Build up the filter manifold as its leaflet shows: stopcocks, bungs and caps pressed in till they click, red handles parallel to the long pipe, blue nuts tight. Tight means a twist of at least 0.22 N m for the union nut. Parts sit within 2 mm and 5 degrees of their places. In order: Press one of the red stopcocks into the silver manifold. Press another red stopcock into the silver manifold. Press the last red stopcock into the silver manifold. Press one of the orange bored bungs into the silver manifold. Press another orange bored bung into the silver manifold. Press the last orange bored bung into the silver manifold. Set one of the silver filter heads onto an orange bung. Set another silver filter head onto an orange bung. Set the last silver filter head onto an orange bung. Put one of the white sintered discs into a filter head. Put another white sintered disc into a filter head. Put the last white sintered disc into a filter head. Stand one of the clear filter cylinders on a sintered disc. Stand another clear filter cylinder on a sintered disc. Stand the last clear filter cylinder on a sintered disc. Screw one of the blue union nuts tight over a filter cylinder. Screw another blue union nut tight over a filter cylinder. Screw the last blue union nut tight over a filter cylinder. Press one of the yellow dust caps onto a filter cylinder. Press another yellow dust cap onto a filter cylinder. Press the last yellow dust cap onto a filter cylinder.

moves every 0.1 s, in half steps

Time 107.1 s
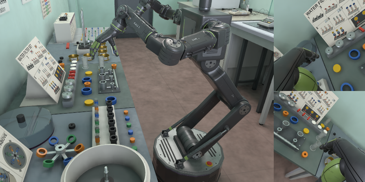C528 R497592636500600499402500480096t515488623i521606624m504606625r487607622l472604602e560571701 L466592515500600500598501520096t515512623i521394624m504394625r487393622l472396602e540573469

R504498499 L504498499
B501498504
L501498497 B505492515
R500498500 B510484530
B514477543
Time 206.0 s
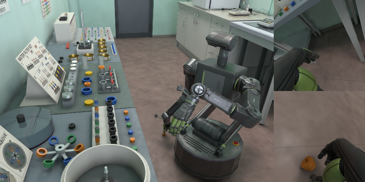C528 R575839679491598482545520587027t515517624i515576625m506543574r490540566l478539560e617730671 L560681488500600499575501566096t515512623i521394624m504394625r487393622l472396602e647663485

R500518500
R499534498500498500500
R500540500
R500534500
R498520501
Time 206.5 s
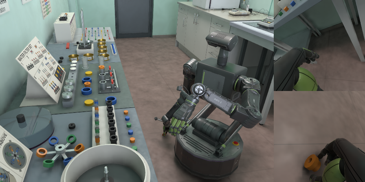C528 R576848679492598482544520587027t515518624i515576625m506543574r490540566l478539560e610733666 L560681488500600499575501566096t515512623i521394624m504394625r487393622l472396602e647663485

hold
hold
hold
Rt500505500i500495500
hold
Ri500495500
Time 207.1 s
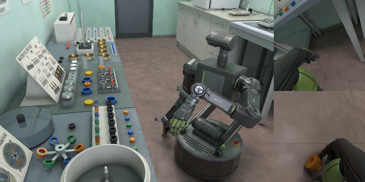C528 R575849679492598482544520588022t515521624i515573625m506543574r490540566l478539560e609733665 L560682488500600499575501566096t515512623i521394624m504394625r487393622l472396602e647663485

Rt500504500i500495500
Ri500495500
Rt500503500i500495500
Rt500504500i500495500
Ri500495500
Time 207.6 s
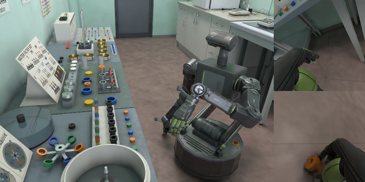C528 R575849679492598482544520588015t515525624i515567626m506543574r490540566l478539560e609733665 L560682488500600499575501566096t515512623i521394624m504394625r487393622l472396602e647663485

Ri500496499
Rt501510497i502489496m500500498r500500497l501500498
Rt502518495i503482494m500500497
Rt502520494i503481494m500500497r500500497l501500497
R500496500m500500497r500500497l501500497
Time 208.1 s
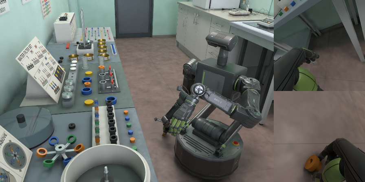C528 R575849679492598482544520588013t515526624i516565625m506543572r490540564l479539558e609733665 L560682488500600499575501566096t515512623i521394624m504394625r487393622l472396602e647663485

R500484500m500500497r500500497
R502472499m500500497r500500497l500500498
R502462499m500500497r500500497l500500498
R500454500
R500440500m500500497r500501497l500501498e540480537
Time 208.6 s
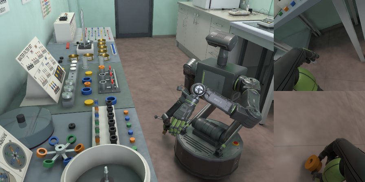C528 R575840679492598482544520588013t515526624i516565625m506543567r491540559l479539554e616730670 L560682488500600499575501566096t515512623i521394624m504394625r487393622l472396602e647663485

R502432499
R502436499m500500497l500501498
R500450500m500501498r499501499
R500472500
hold
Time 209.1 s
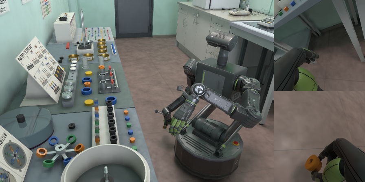C528 R575826679492598482544520588013t515526624i516565625m506544564r490541557l479541552e625725677 L560681488500600499575501566096t515512623i521394624m504394625r487393622l472396602e647663485

R500498500m500501499r500501499l500501499
hold
hold
R500496500 L499498498
R500488500e497490503 L499490498e502490499
R500480500e496480501 L500482500e502480499
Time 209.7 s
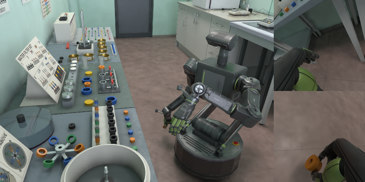C528 R575824679492598482544520587014t515526624i516565625m506545563r490542556l478542551e625724678 L560680488500600500575501566096t515512623i521394624m504394625r487393622l472396602e647662485

R500476500e497474499 L500476500e502474499
R499470498e497470499 L499472498e500470500
R499462498e500464500 L499464498e500464500
R500456500e503460501 L499456498e500460500
R500450500e505458502 L500450500e498456501
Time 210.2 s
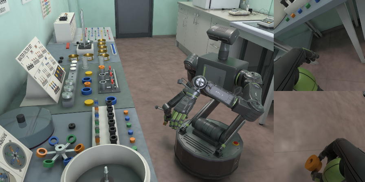C528 R575814679492598482544520588014t515526624i516565625m506545563r490542556l478542551e625715678 L560670488500600499575501566096t515512623i521394624m504394625r487393622l472396602e647653485

R500450500e503458503 L500450500e498456501
R500454500e503458501 L500454500e498456501
R500458500e500460500 L499460498e500460500
R500458500e500460500 L499462498e500460500
R500460500e500460500 L499462498e500462500
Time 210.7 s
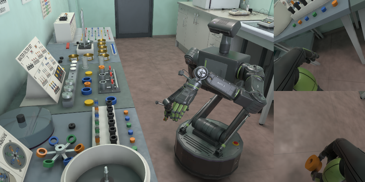C528 R575803679492598482544520587014t515526624i516565625m506545563r490542556l478542551e625704678 L560659488500600499575501566096t515512623i521394624m504394625r487393622l472396602e647641485

R500460500e497460499 L500460500e500460500
R500460500e497460499 L500460500e500460500
R499456498e500458500 L499458498e500458500
R499454498e501458502 L499456498e500458500
R500458500e500460500 L500458500e500458500
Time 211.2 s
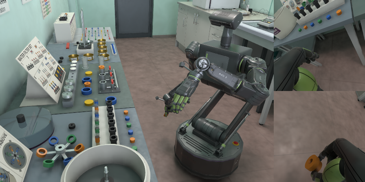C528 R575791679492598482544520587014t515526624i516565625m506545563r490542556l478542551e625692678 L560646488500600500575501566096t515512623i521394624m504394625r487393622l472396602e647629485

R500462500e499460498 L500462500e500460500
R500458500e500460500 L499460498e500460500
R500456500e501460502 L499458498e500460500
R500458500e500460500 L500458500e500460500
R500462500e499462498 L500462500e500462500
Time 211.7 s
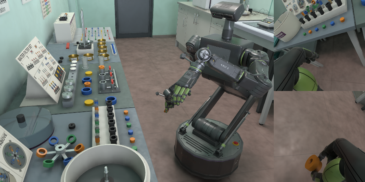C528 R575780679492598482544520587014t515526624i516565625m506545563r490542556l478542551e625681678 L560635488500600500575501566096t515512623i521394624m504394625r487393622l472396602e647618485

R500462500e499460498 L500462500e500462500
R500458500e500458500 L499460498e500460500
R499458498e500458500 L499458498e502458499
R500456500e500458500 L502456499e500458500
R500454500e501458502 L502456499e500458500
